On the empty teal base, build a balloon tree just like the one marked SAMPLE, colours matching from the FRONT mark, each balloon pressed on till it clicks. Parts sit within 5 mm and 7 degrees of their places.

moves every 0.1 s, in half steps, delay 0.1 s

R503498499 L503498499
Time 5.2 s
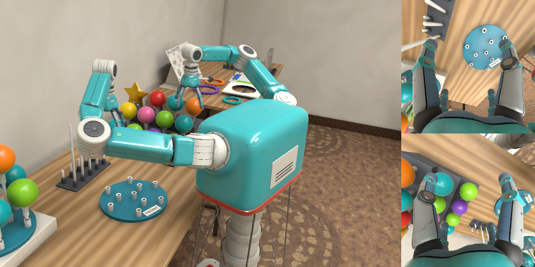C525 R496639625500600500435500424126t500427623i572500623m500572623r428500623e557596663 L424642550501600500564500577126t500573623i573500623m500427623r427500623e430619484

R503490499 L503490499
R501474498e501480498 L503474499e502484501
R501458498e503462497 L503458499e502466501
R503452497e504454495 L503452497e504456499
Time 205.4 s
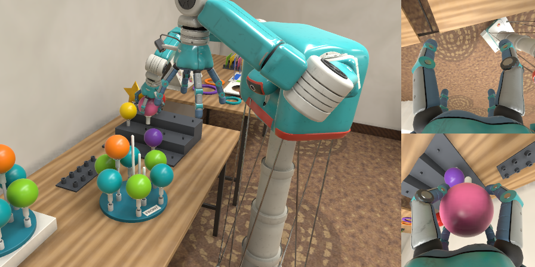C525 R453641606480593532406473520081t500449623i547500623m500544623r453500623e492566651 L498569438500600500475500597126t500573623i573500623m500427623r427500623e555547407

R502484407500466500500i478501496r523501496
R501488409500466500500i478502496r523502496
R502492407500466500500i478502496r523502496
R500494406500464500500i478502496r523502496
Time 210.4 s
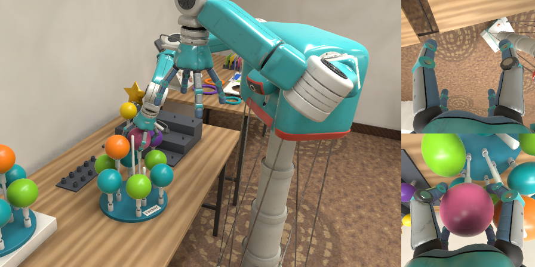C525 R451653553468593519409475467087t500446623i550500623m500547623r450500623e482578609 L498569438500600500475500597126t500573623i573500623m500427623r427500623e555547407

R503494499t500491500i512500500m500515500r488500500
R504492499
R507484498497500501500
R510474497495500502500
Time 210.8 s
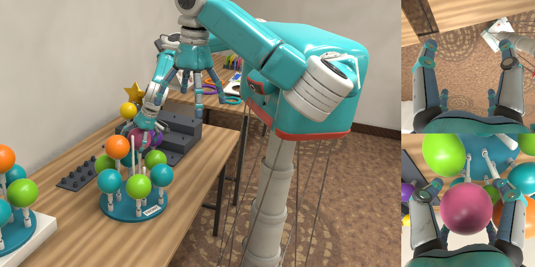C525 R452652553468593519409475467111t500437623i562500623m500562624r438500623e482577609 L498569438500600500475500597126t500573623i573500623m500427623r427500623e555547407

R513466494
R515462495
R521454501
R529446515
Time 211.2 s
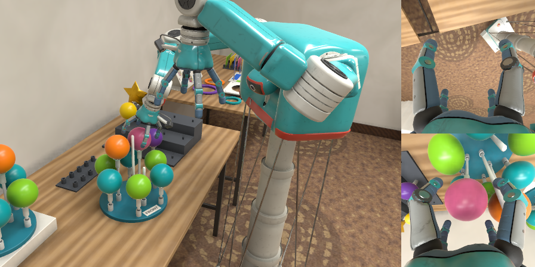C525 R454645552467593517409474467112t500437623i562500623m500562623r438500623e481574611 L498569438500600500475500597126t500573623i573500623m500427623r427500623e555547407

R538446543
R545456569500502500500
R539480586500506500500
R529506591500510500500
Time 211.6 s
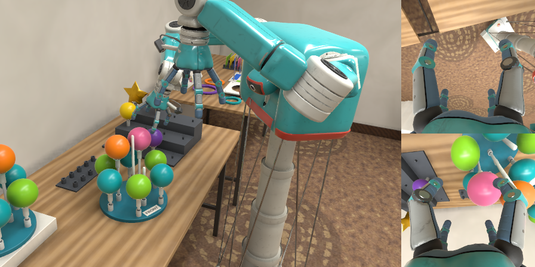C525 R462635563467593517409473468112t500437623i562500623m500562623r438500623e481567621 L498569438500600500475500597126t500573623i573500623m500427623r427500623e555547407

R516530591501516498500
R505548585501518498500
R499560580500516500500
R496564577500514500500
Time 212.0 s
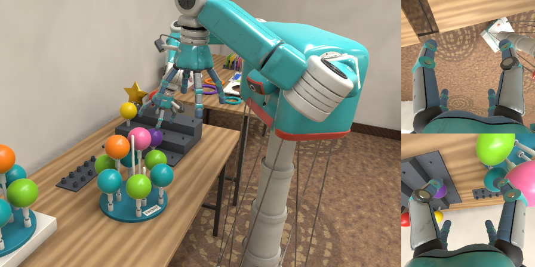C525 R465644582469593521406474479112t500437623i562500623m500562623r438500623e486568637 L498569438500600500475500597126t500573623i573500623m500427623r427500623e555547407

R494564575500510500500
R494566576
R491564578
R492560580
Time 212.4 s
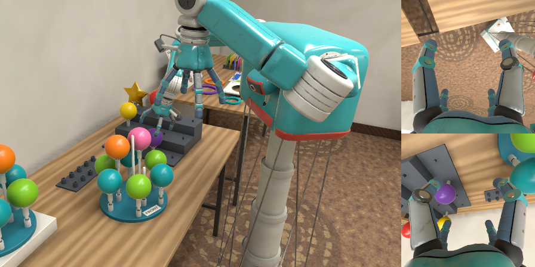C525 R463659599471593523405474484112t500437623i562500623m500562623r438500623e491573648 L498569438500600500475500597126t500573623i573500623m500427623r427500623e555547407

R495554583
R498548587
R498538587
R500532583
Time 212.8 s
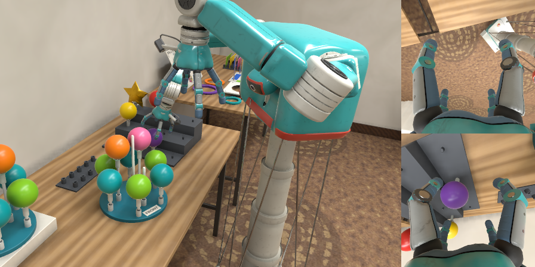C525 R462671618471593523405474484112t500437623i562500623m500562623r438500623e498576657 L498569438500600500475500597126t500573623i573500623m500427623r427500623e555547407

R498530563
R496526539
R498514518
hold
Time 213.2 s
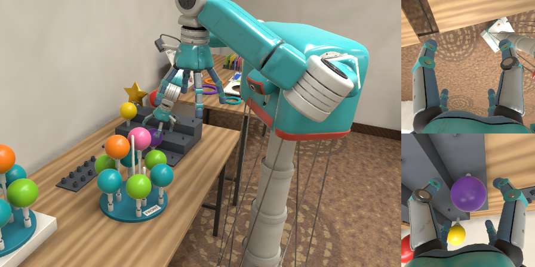C525 R461677630471593523405474484112t500437623i562500623m500562623r438500623e503577663 L498569438500600500475500597126t500573623i573500623m500427623r427500623e555547407

hold
hold
R492518504t500506500i495500500m500496500r505500500
R485538507
R486544510i495500500m500496500r505500500
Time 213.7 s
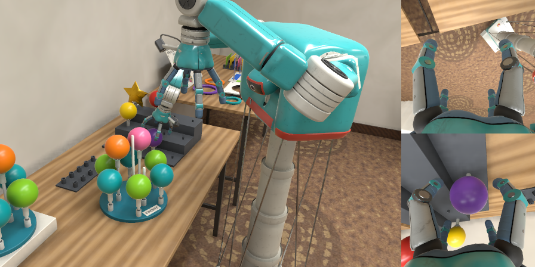C525 R460680631471593523405474484108t500440623i561500623m500561623r439500623e503578662 L498569438500600500475500597126t500573623i573500623m500427623r427500623e555546407

R486540510i495500500m500496500r505500500
R489534507t500501500i495500500m500496500r505500500
R494526506t500501500i495500500m500496500r505500500
R499512504t500502500i495500500m500496500r505500500
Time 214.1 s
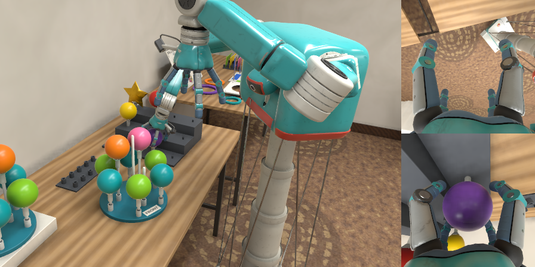C525 R457689633471593523405474484100t500443623i555500623m500556623r445500623e502584658 L498569438500600500475500597126t500573623i573500623m500427623r427500623e555547407

Rt500503500i495500500m500496500r505500500
Rt500504500i495500500m500496500r505500500
Rt500504500i495500500m500495500r505500500
Rt500504500i495500500m500495500r505500500
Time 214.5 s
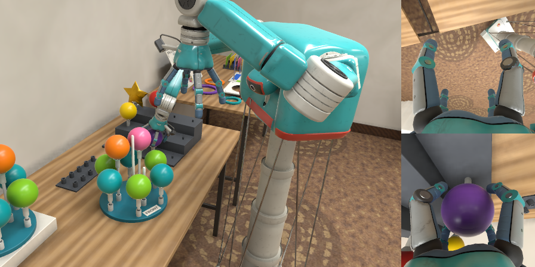C525 R457690633471593523405474484092t500447623i550500623m500552623r450500623e502586658 L498569438500600500475500597126t500573623i573500623m500427623r427500623e555547407

Rt500504500i499500500m500495500r501500500
Rt500504500m500495500r499500500
Rm500495500
R500494500i493500500m500495500r507500500
R500484500t500508500i484500499m500486499r516500499
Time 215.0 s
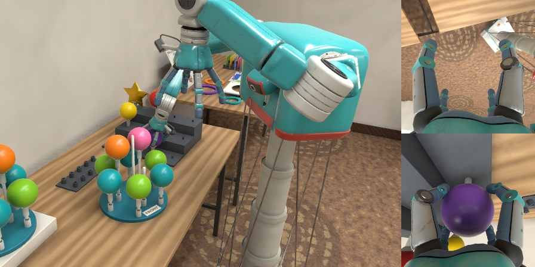C525 R457690633471593523405474484085t500450623i549500623m500548623r450500623e502586658 L498569438500600500475500597126t500573623i573500623m500427623r427500623e555547407

R500470500t500515499i476500497m500478497r523500497
R500450500r523500497
R501434496
R504418482t500514498
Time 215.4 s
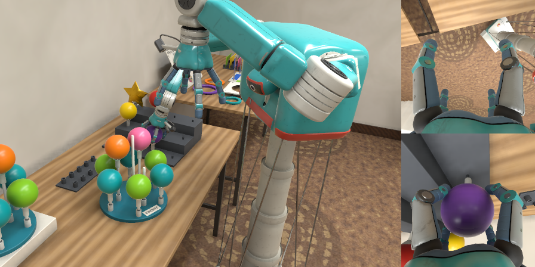C525 R457682633470593523405474484082t500451623i547500623m500546623r452500623e502579661 L498569438500600500475500597126t500573623i573500623m500427623r427500623e555547407

R507406469
R509406452
R510416438500502500500
R512426426500504500500
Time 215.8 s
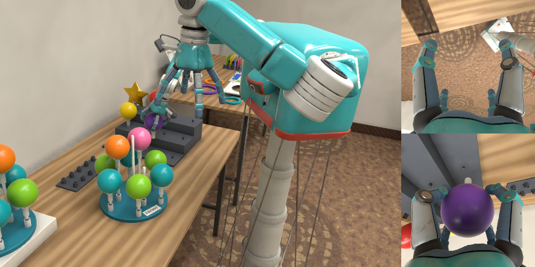C525 R458665626470593522405474484082t500451623i547500623m500546623r452500623e502570663 L498569438500600500475500597126t500573623i573500623m500427623r427500623e555547407

R515434418
R519444413502502501500e463490455
R521452408502504501500
R524458404
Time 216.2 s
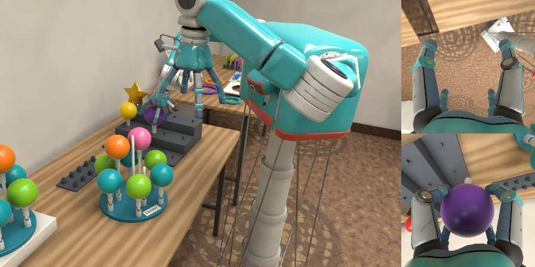C525 R461650606470593524405473486082t500451623i547500623m500546623r452500623e493567653 L498569438500600500475500597126t500573623i573500623m500427623r427500623e555547407

R524464404
R528470404500504500500
R533472403
R537478403500502500500
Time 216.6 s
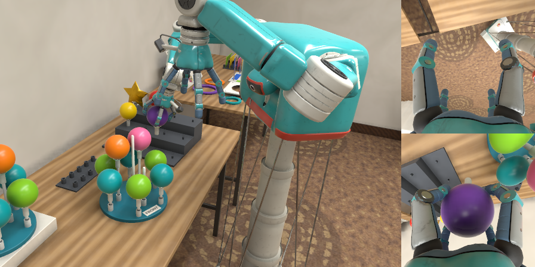C525 R466644587471593524404473488082t500451623i547500623m500546623r452500623e487568641 L498569438500600500475500597126t500573623i573500623m500427623r427500623e555547407

R539482404500502500500
R537486403500504500500
R532490401m501479497r522499497
R515490399500502500500m501479497r522499497
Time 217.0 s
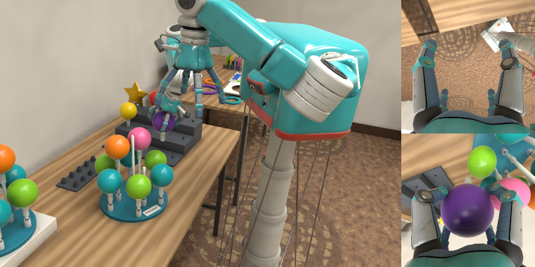C525 R474640566472593525404473490082t500451623i547500623m500546623r452500623e482571621 L498569438500600500475500597126t500573623i573500623m500427623r427500623e555547407

R496488401500502500500m501479497r522499497
R470486406m501479497r522499497
R450486414m501479497r522499497
R440490425m501479497r522499497
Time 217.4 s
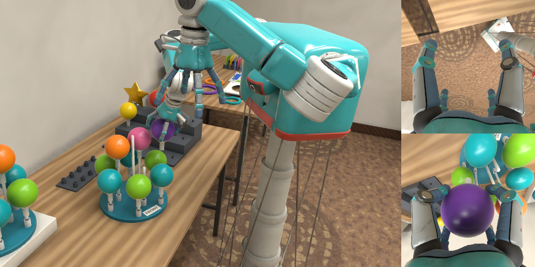C525 R472638544472593526404474492082t500451623i547500623m500546623r452500623e482572600 L498569438500600500475500597126t500573623i573500623m500427623r427500623e555547407

R440500438i478499497m502479497r522499497
R459514462i478499497m502479497r522499497
R480522484i478499497m502479497r522499497
R494516498i478499497m502479497r522499497
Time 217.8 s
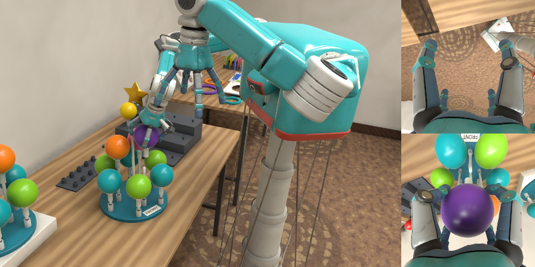C525 R460640530473593526404474492082t500451623i547500623m500546623r452500623e485573585 L498569438500600500475500597126t500573623i573500623m500427623r427500623e555547407

R499504502i478499497m502479497r522499497
Ri478499497m502479497r522499497
Ri478499497m502479497r522499497
R502500501i478499497m502479497r522499497
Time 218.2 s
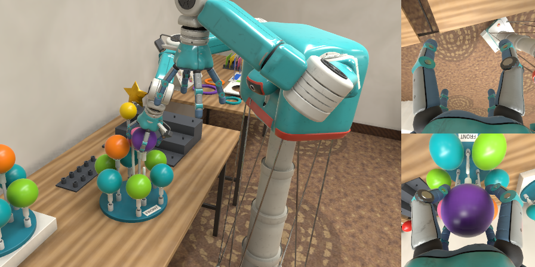C525 R459641530472593525404473492082t500451623i547500623m500546623r452500623e485574585 L498569438500600500475500597126t500573623i573500623m500427623r427500623e555547407

R502516501498502499500i478499497m502479497r522499497
R502532501499502497500i478499497m502479497r522499497
R504532501i478499497m502479497r522499497
R502522501i478499497m502479497r522499497
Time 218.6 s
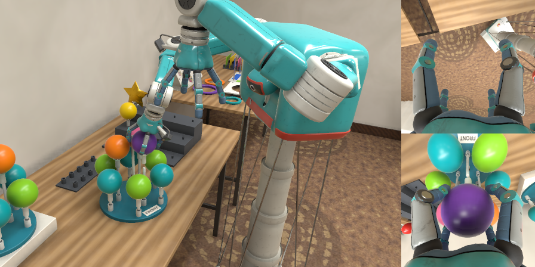C525 R459645530473593525404474493082t500451623i547500623m500546623r452500623e486576585 L498569438500600500475500597126t500573623i573500623m500427623r427500623e555547407

R503518499i478499497m502479497r522499497
R502518501i478499496m502479496r522499497
R502518501i478499496m502479496r522499497
R502516501i478499497m502479497r522499497
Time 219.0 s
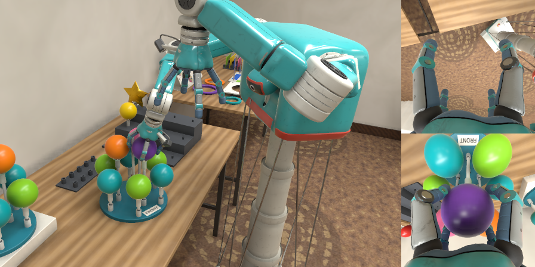C525 R459651530473593525404475493081t500451623i547500623m500546623r452500623e487579584 L498569438500600500475500597126t500573623i573500623m500427623r427500623e555547407

R502512501i478499497m503480497r522499497
R502508501i478499497m503480497r522499497
R502504501i478499497m503479497r522499497
Ri478498497m503479497r522498497
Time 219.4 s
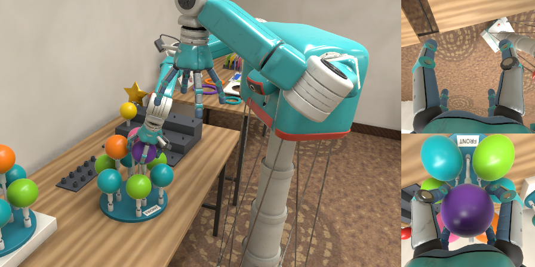C525 R459654530473593525404474493081t500451623i547500623m500546623r452500623e488580583 L498569438500600500475500597126t500573623i573500623m500427623r427500623e555547407

R502494501i478498497m503479497r522498497
R502486501i478498497m503479497r522498497
R499482502i478498497m503479497r522498497
R502482501i478498497m503479497r522498497
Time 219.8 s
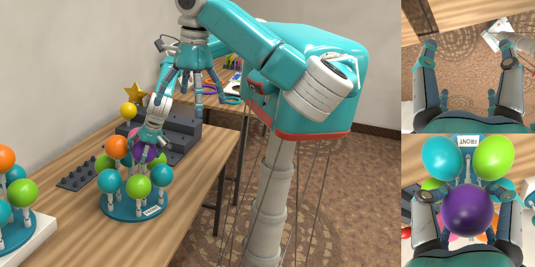C525 R459653530473593525404475492081t500451623i547500623m500546623r452500623e488580583 L498569438500600500475500597126t500573623i573500623m500427623r427500623e555547407

R502488501i478498496m503479496r522498496
Ri478498496m503479496r522498496
Ri478498497m503479497r522498497
Ri478498497m503480497r522498497
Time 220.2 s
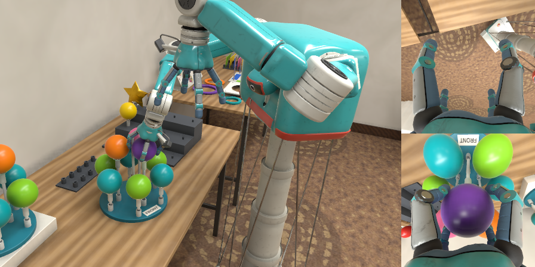C525 R459651530473593525404475493081t500451623i547500623m500546623r453500623e487579584 L498569438500600500475500597126t500573623i573500623m500427623r427500623e555547407

Ri478498496m503480496r522498497
R502504501i478498496m503480496r522498497
R502512501i478498496m503480496r521498497
R502512501i478498497m503480497r521498497
R503508499i478498497m503480497r521498497
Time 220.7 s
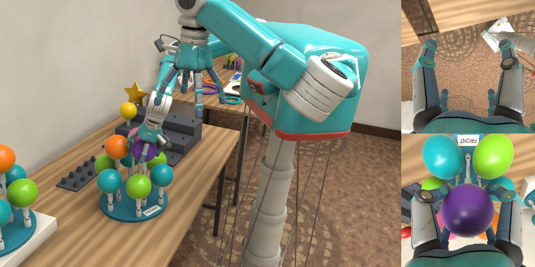C525 R459652530474593525404475493081t500451623i547500623m500546623r453500623e487580584 L498569438500600500475500597126t500573623i573500623m500427623r427500623e555547407

Ri478498497m503480497r521498497
R502498501i477498497m503480497r521498497
Ri477498497m503480497r521498497
Ri477498496m503480497r521498497
